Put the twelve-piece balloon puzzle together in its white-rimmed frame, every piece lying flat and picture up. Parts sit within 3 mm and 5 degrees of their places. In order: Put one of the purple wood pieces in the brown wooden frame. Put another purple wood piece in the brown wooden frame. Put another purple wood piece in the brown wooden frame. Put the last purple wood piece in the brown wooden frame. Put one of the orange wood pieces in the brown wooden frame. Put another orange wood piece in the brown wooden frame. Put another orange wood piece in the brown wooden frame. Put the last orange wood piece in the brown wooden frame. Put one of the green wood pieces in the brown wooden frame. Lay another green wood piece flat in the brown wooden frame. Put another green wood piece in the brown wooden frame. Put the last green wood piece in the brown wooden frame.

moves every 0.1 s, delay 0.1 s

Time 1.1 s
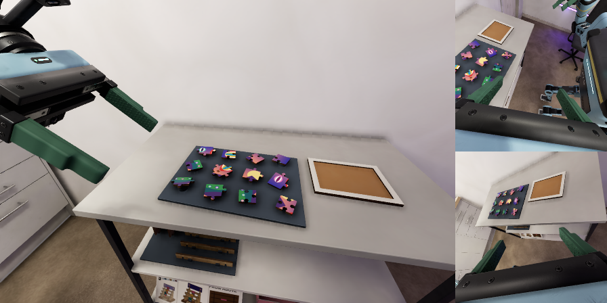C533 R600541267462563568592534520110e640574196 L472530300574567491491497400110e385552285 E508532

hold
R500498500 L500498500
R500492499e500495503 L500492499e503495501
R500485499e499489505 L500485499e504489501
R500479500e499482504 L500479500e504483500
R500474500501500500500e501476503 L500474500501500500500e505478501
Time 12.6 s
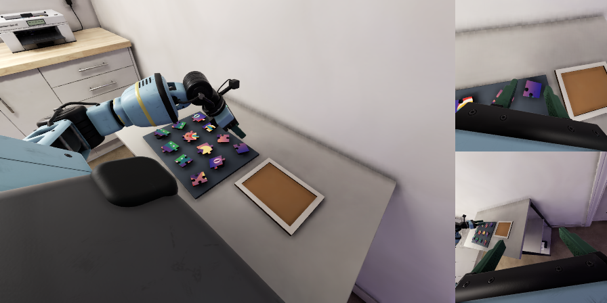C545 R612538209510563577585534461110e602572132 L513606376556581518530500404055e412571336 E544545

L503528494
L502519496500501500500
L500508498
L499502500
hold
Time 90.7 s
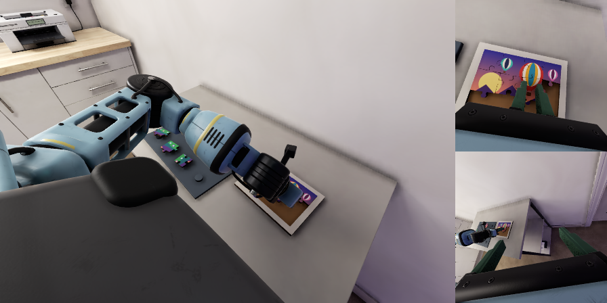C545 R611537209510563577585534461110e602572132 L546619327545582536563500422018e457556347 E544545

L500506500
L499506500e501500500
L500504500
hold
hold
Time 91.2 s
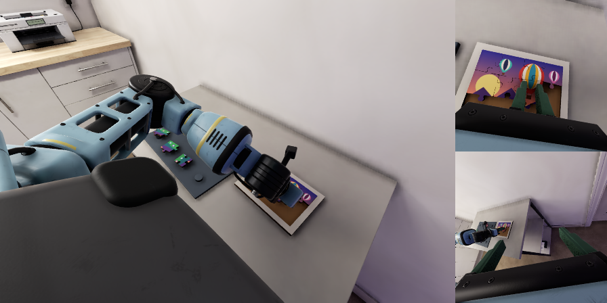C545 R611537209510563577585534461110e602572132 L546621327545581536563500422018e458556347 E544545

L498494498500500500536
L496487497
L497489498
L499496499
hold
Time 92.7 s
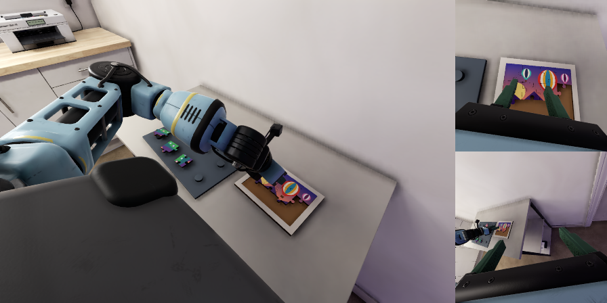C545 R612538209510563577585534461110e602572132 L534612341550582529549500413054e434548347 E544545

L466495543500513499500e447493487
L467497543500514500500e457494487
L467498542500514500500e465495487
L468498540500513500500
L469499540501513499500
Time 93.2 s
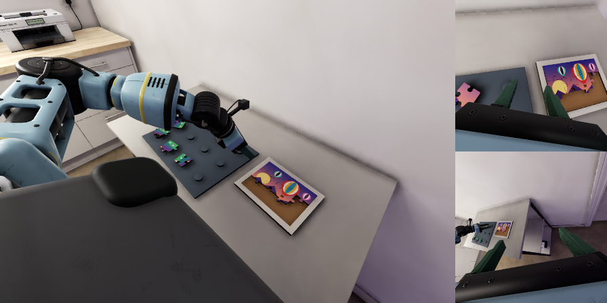C545 R611537209510563577585534461110e602572132 L516609365556581515527499404054e411545340 E544545

L469503539501513499500
L468504539500513500500
L470506536500512500500
L475508531500511500500
L483510522501508500500
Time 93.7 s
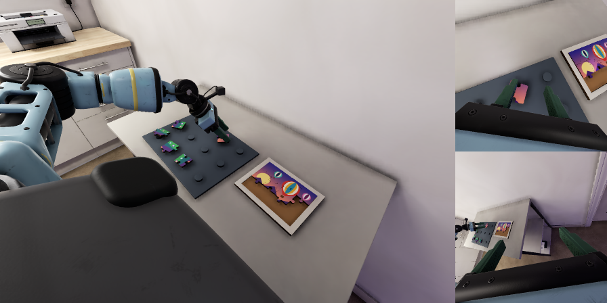C545 R611537209510563577585534461110e602572132 L500612385559581502505499400054e408547338 E544545

L491510512501504500500
L496508505
L499505501
L500503500500500500500
hold
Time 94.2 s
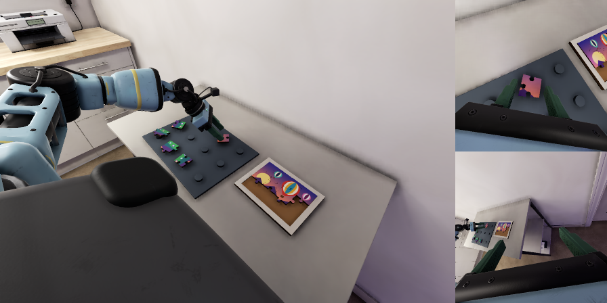C545 R611537209510563577585534461110e602572132 L497616388559580500501500400054e409548339 E544545

L500501500
hold
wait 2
L501504500
L501507499
L500508499
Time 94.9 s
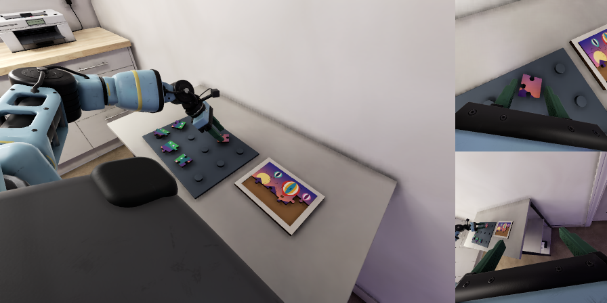C545 R611537209510563577585534461110e602572132 L498618388559580500501500400054e410549339 E544545

L500506500
hold
L500501500
L500500500500500500483
hold
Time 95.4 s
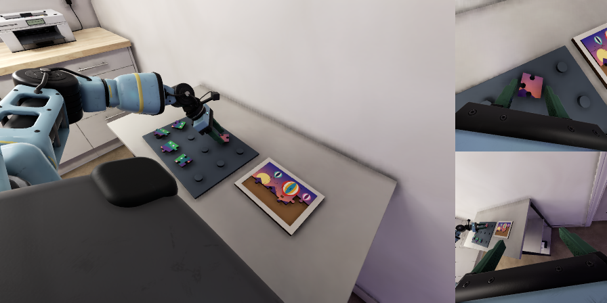C545 R611537209510563577585534461110e602572132 L497619388559580500501500400054e410549339 E544545

hold
hold
hold
L500497500500500500491
L500494500
L500490500
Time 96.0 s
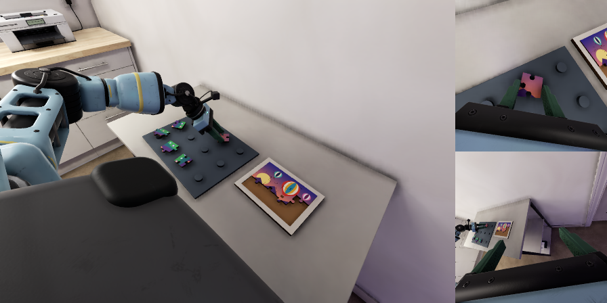C545 R611537209510563577585534461110e602572132 L498617388559580500501500400044e410549339 E544545

L500489500
L500492500
hold
hold
hold
L502496497500499500500
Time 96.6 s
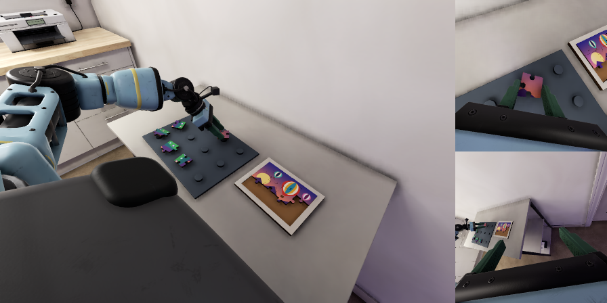C545 R611537209510563577585534461110e602572132 L498614388559580500501500400044e409548339 E544545

L506492492500498500500
L514490482500495500500e497492499
L522491472500492500500
L528492465500490500500
L530496461500489500500
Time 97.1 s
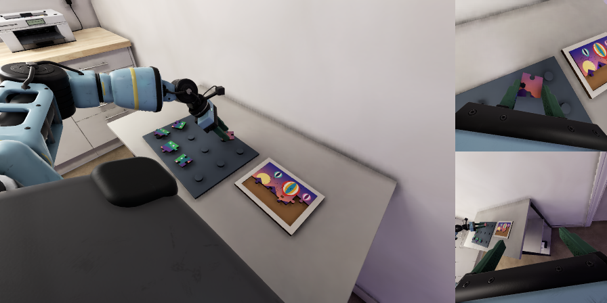C545 R611538209510563577585534461110e602572132 L505610379559581506510500401044e408545338 E544545

L532498460500489500500
L533499459499489500500
L533500458499488500500e522507510
L535501455500487500500e530513512
L537502453500486499500
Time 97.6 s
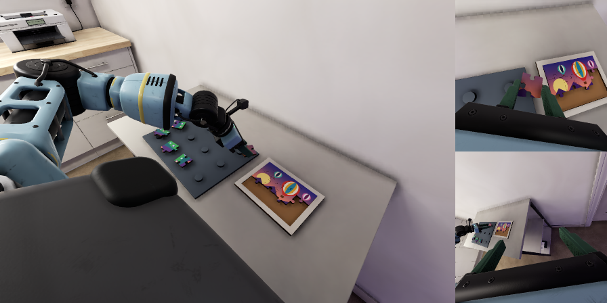C545 R611538209510563577585534461110e602572132 L522610356556581518531500405044e418548343 E544545

L539503452500485499500
L539505452500485500500
L538506452500485500500e570514507
L535508454500486500500e571511501
L531510460500489500500e564510495
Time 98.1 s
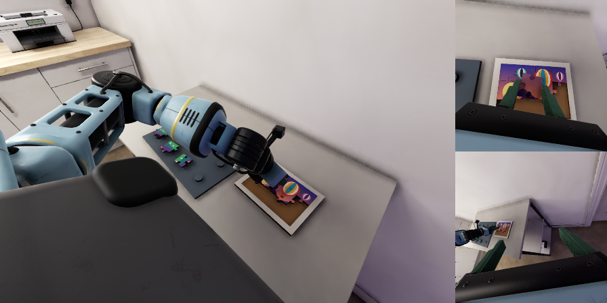C545 R611537209510563577585534461110e602572132 L543612329550580533555500417044e452555347 E544545

L524512469499491500500e550511492
L514512481499494500500e530510493
L506510491500497500500
L502506497
L500504499
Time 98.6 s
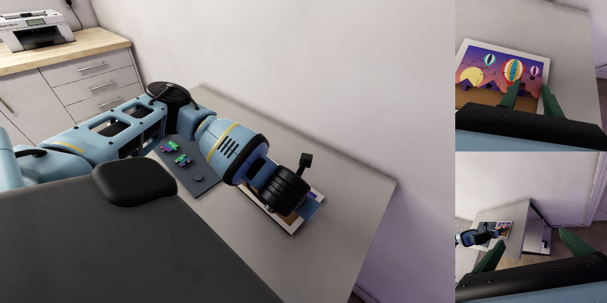C545 R611537209510563577585534461110e602572132 L552618317545580538565500424044e467560344 E544545

hold
L500501500
hold
hold
hold
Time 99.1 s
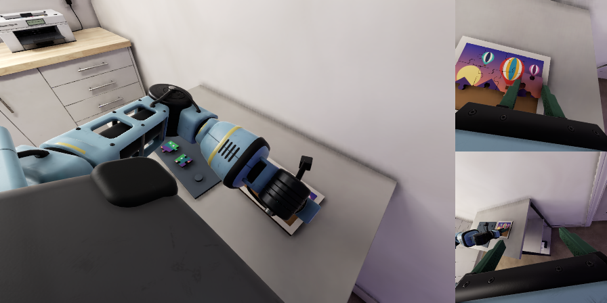C545 R611538209510563577585534461110e602572132 L552618317545580538565500424044e467560344 E544545

L500502500
L500504500
L500504500
L501503500
L500503500
L500504500
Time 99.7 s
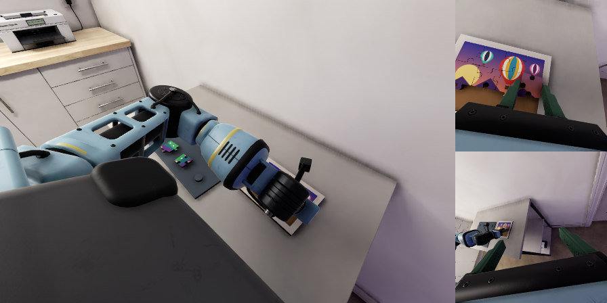C545 R611538209510563577585534461110e602572132 L552620317545580538565500424044e467561344 E544545

hold
hold
hold
L500500500500500500510
L500500500500500500505
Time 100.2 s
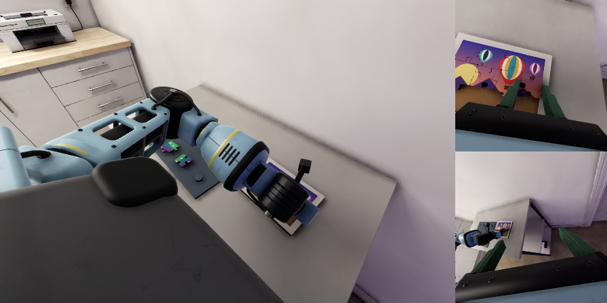C545 R611538209510563577585534461110e602572132 L552621317545580538565500424044e467562344 E544545

hold
hold
hold
L500496500
L500493500500500500469
L504494504
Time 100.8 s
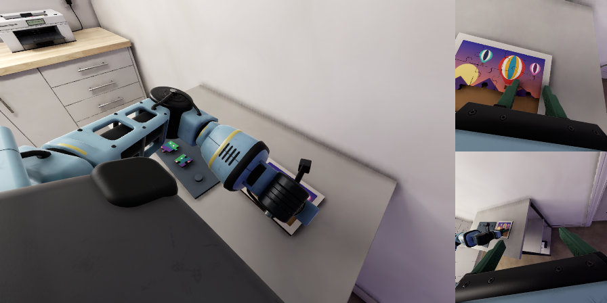C545 R611538209510563577585534461110e602572132 L552620317545580538565500424042e467561344 E544545

L507498507
L505501505
L502504502
L500506500
L500506499
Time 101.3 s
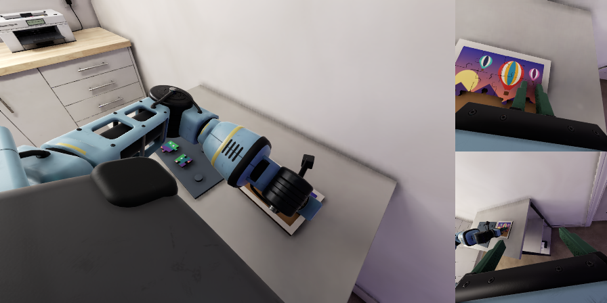C545 R611538209510563577585534461110e602572132 L554620319545581538565500424018e468562343 E544545

L500504500
hold
hold
L498494498500500500536e500492502
L496487497e499490502
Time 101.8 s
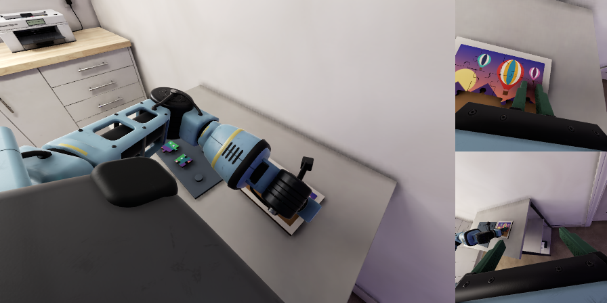C545 R611538209510563577585534461110e602572132 L553620318545580538565500424026e468561344 E544545

L497488498
hold
hold
hold
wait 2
L497496502
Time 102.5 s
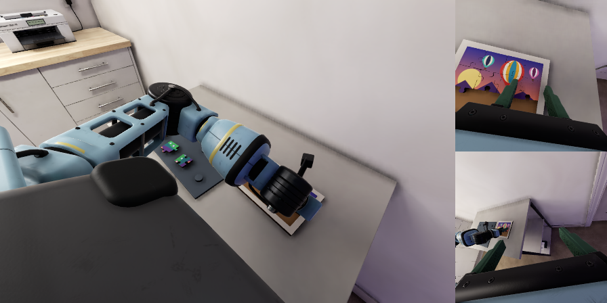C545 R612538209510563577585534461110e602572132 L553617318545580538565500424054e468560344 E544545

L493493506500499500500
L484491515500497500500
L475490523500495500500
L466491531500494500500e459489507
L460493537500493500500e451488505
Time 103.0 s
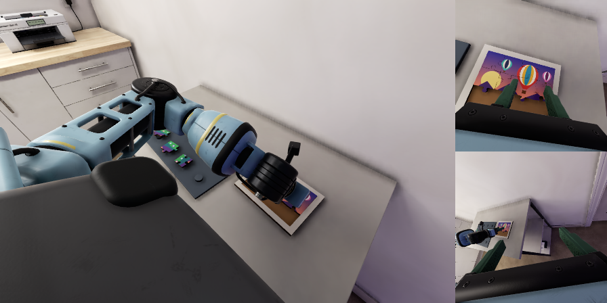C545 R612538209510563577585534461110e602572132 L542613328543580541570500428054e454556347 E544545

L456494539500493500500e446490501
L456495540500493500500e445491497
L456496540500493501500e447492493
L456497540500492501500e449491490
L456498539500492500500
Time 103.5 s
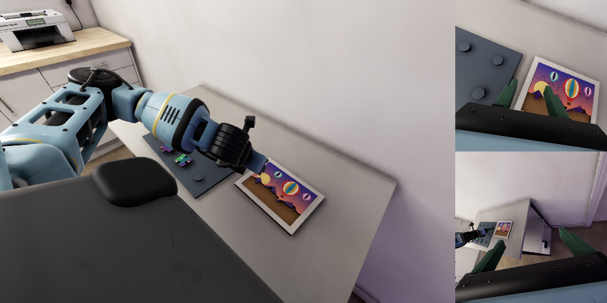C545 R611537209510563577585534461110e602572132 L516610352536581547580500440054e425550345 E544545

L456498539500493500500
L456498540500493500500
L456499540501492500500
L456500540501492501500
L456500540500492501500
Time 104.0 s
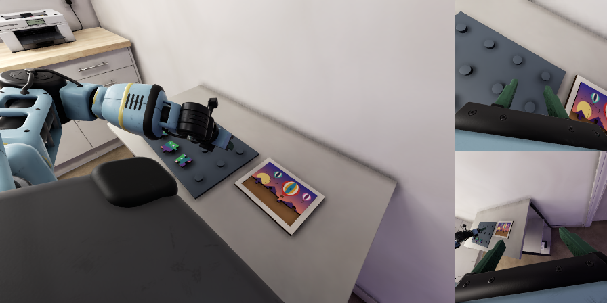C545 R611537209510563577585534461110e602572132 L494610372530580552587500450054e403548335 E544545

L456500540500492500500
L456500539500493500500
L455501539500493500500
L455502539500492500500
L456503539500492500500
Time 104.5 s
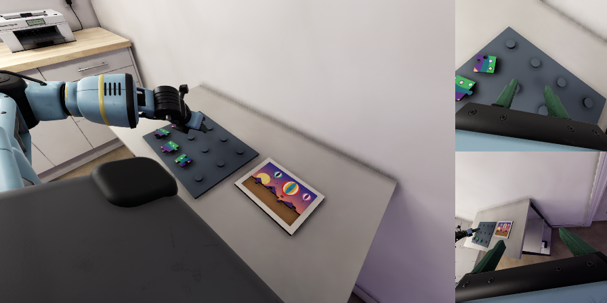C545 R611537209510563577585534461110e602572132 L470610394522581555593500463054e392546328 E544545

L458505538500493500500
L463507533501494500500
L470508526501495500500
L481508517500496500500
L490507509
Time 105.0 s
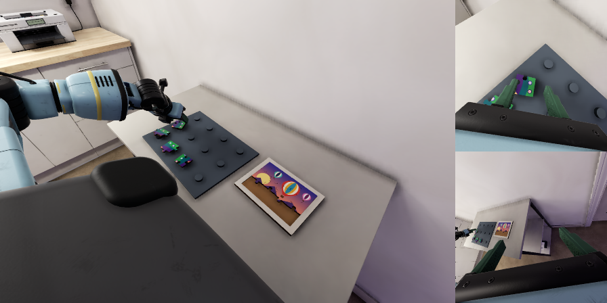C545 R611537209510563577585534461110e602572132 L453614410516581557596499473054e391546327 E544545

L496506504
L499504501
hold
L500501499
hold
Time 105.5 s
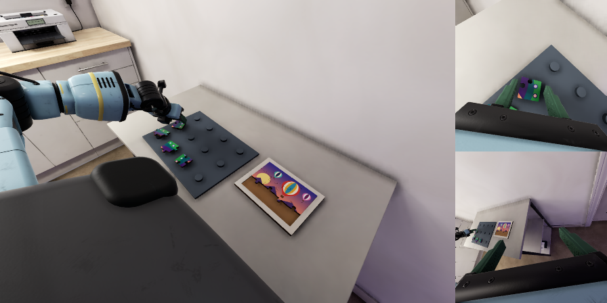C545 R611537209510563577585534461110e602572132 L451616411516581557596499474054e392546327 E544545

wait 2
L501504501500499500500
L501508501500498500500
L501508501
L500506500
hold
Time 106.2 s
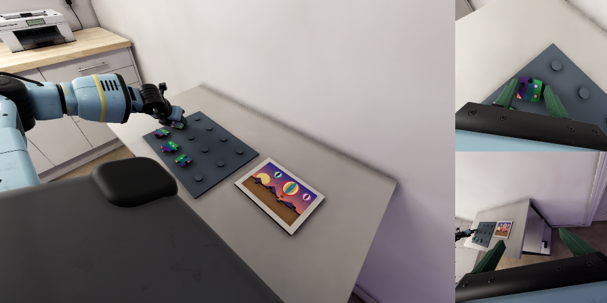C545 R611537209510563577585534461110e602572132 L452619411515581557597499475054e393547328 E544545

hold
L500500500
L500500500500500500485
hold
hold
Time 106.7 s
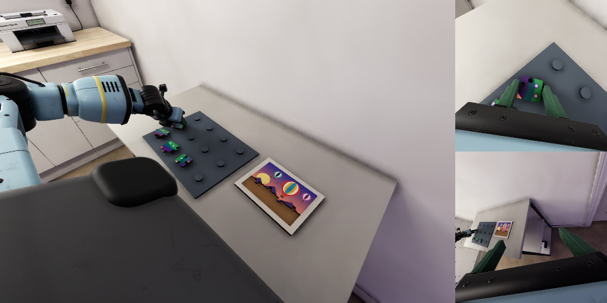C545 R611537209510563577585534461110e602572132 L452619411515581557597499475045e393547328 E544545

hold
L500499501
L500496501500500500491
L500492500
L500489499
L500490499
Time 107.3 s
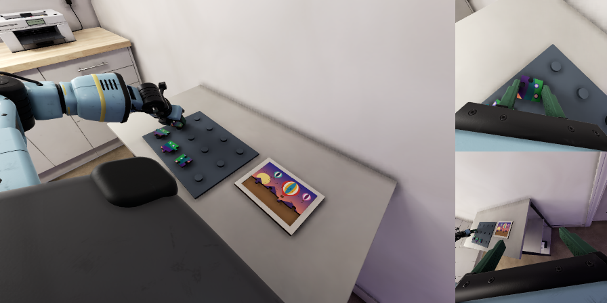C545 R611537209510563577585534461110e602572132 L452616411515581557597499476045e392546327 E544545

hold
hold
L500500501
hold
L502497499500501500500
L504494496500503500500
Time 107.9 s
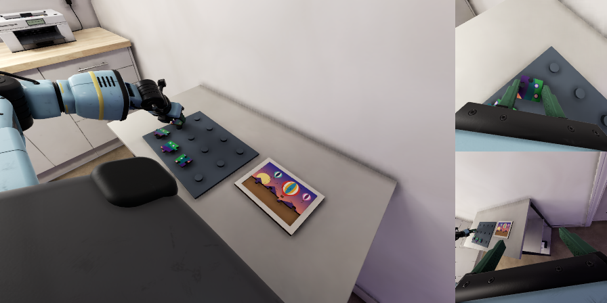C545 R611537209510563577585534461110e602572132 L452614411516581557597499474045e392546327 E544545

L511491489500509500500
L521491479500518500500
L531492469500526500500
L538494462500533500500
L543496457500537500500
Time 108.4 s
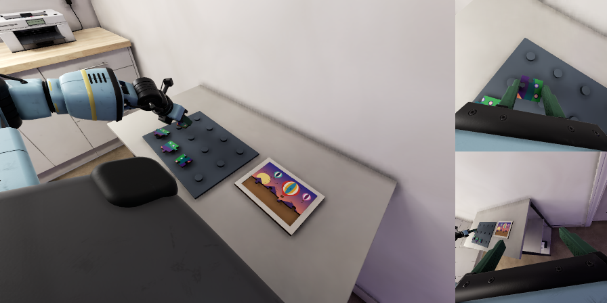C545 R611537209510563577585534461110e602572132 L465610398535581548580500441045e388545324 E544545

L544498455499538500500
L544500454499538500500
L544501454499538499500
L544502454499539499500
L544503453500539500500
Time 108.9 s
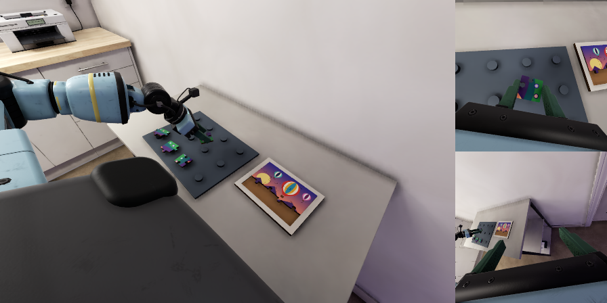C545 R611537209510563577585534461110e602572132 L488610373558581512521500402045e392546327 E544545

L544503453500539500500
L542504454500538500500e532509523
L541505455499538500500e538509524
L541506456500537500500e544510524
L537510458500534500500e545511521
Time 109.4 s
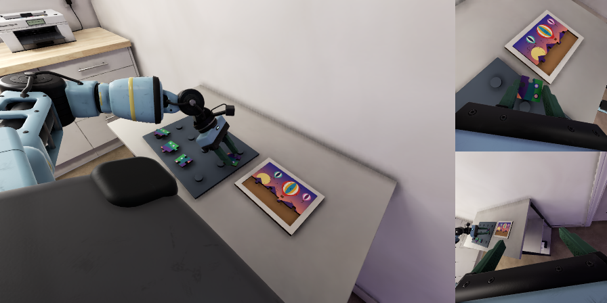C545 R611538209510563577585534461110e602572132 L513613345549581468446500416045e411551339 E544545

L531510465500529500500
L522510475500521500500
L512511486500512500500
L505509494500505500500
L501505498
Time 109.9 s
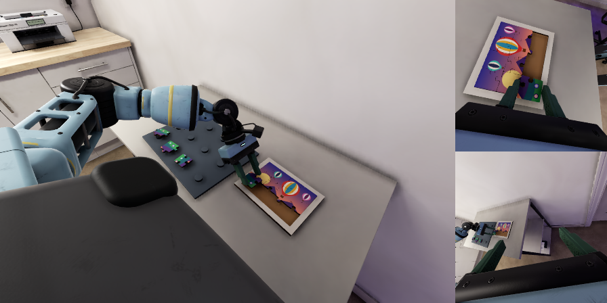C545 R611538209510563577585534461110e602572132 L521618335539581455425500434045e426556344 E544545

L500502500
L500501500
L500501500
hold
hold
hold
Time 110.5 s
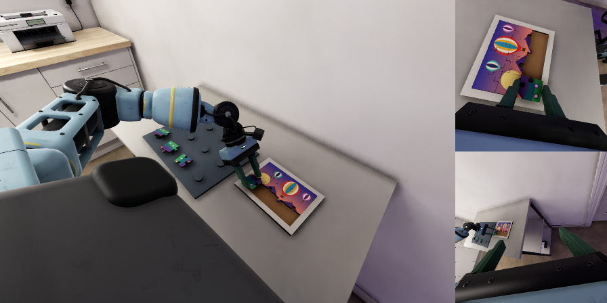C545 R611538209510563577585534461110e602572132 L521618335539581455425500434045e426556344 E544545

L501502500
L501505500
L501505499
L500503500
L500503500
L500504500
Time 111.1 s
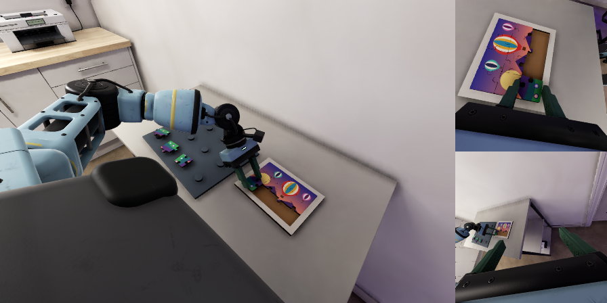C545 R611538209510563577585534461110e602572132 L522620335539581456425500434045e426557344 E544545

hold
hold
hold
L500500500500500500510
L500500500500500500505
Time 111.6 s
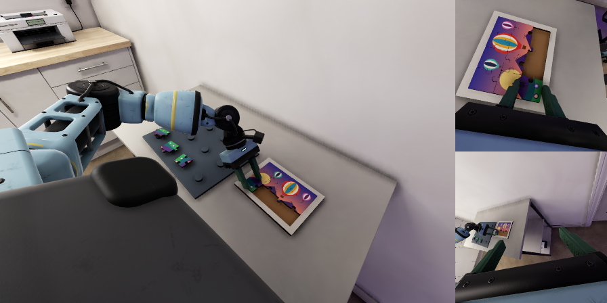C545 R611538209510563577585534461110e602572132 L522621335539581455425500434046e427557344 E544545

hold
hold
L500498500
L500494500
L501493499500500500468
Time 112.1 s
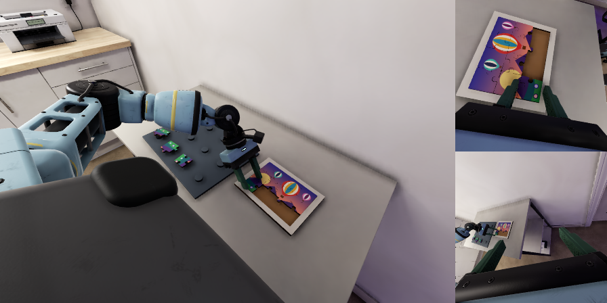C545 R611538209510563577585534461110e602572132 L522619335539581456425500434043e426557344 E544545

L502496498
L502500497
L501503498
L500506499
L500507500
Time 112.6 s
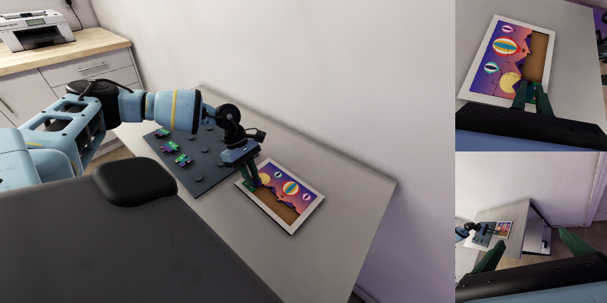C545 R611538209510563577585534461110e602572132 L522620334539581455425500434018e427557345 E544545

L500505501
hold
hold
L498493502500500500536
L497487504
L498489504
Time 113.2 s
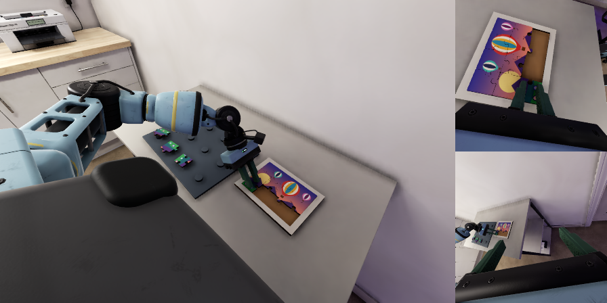C545 R611538209510563577585534461110e602572132 L522619335539581455425500434035e426557344 E544545

L499496501
hold
hold
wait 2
L498496502500497500500
L494492504500493500500
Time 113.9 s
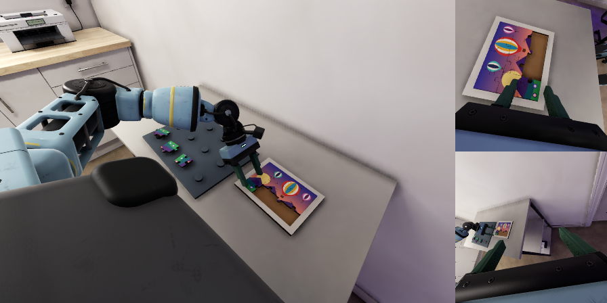C545 R611538209510563577585534461110e602572132 L521617335539581455425500434054e425556344 E544545

L488490510500485500500
L482491515500476500500
L475492520500469500500
L470493523500464500500
L469494524500461500500
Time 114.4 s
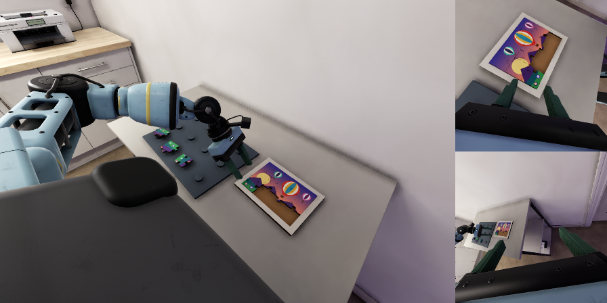C545 R611538209510563577585534461110e602572132 L510612345555581479465500406054e406551337 E544545

L469495524500461500500
L469496524500462500500
L468497525500462501500
L469498524500462501500
L468499524500462500500
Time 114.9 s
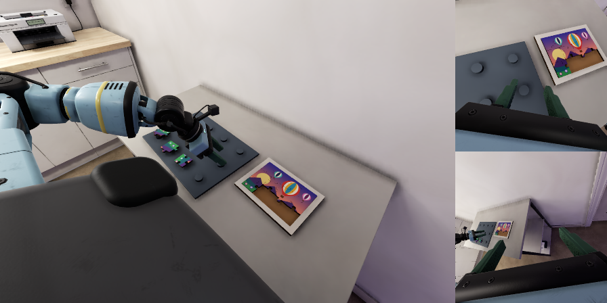C545 R611538209510563577585534461110e602572132 L495610357556581517530500405054e391546326 E544545

L467499525500461500500
L467498525500460500500
L467499524500460500500
L465499524500460500500
L465500524500460500500
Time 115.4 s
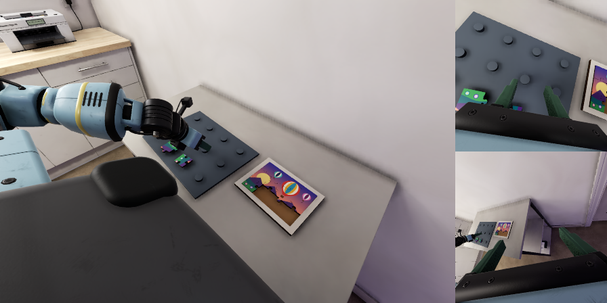C545 R611538209510563577585534461110e602572132 L477610370530581550586500449054e388544324 E544545

L465500524500460500500
L465501523500460501500
L465501523499460501500
L465502522499460500500
L465503521500460500500
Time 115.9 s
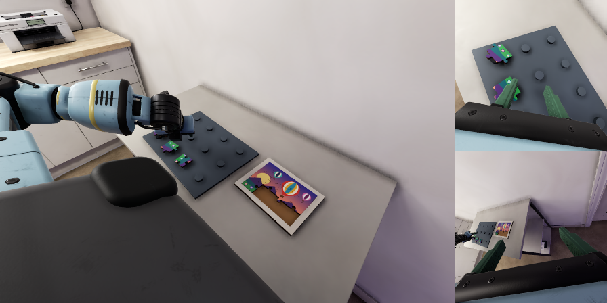C545 R611538209510563577585534461110e602572132 L458610383488581557598499522054e394547329 E544545

L466504521500460500500e517503515
L467505520499461500500
L471505518500465500500
L475509513499471501500
L483508510500480501500
